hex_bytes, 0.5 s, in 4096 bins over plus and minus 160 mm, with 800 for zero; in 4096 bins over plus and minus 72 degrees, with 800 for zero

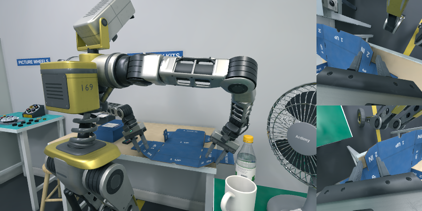R 237 377 713, -43 89 15, -84 -45 29, 40. L -83 377 826, 43 89 -15, -84 45 30, 40. Base. Camera 415, 0 19 98, 100 1 0

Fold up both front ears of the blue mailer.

7FFB557F07FB80A804A327FC4AE7F57FA7FC803A2E800800800
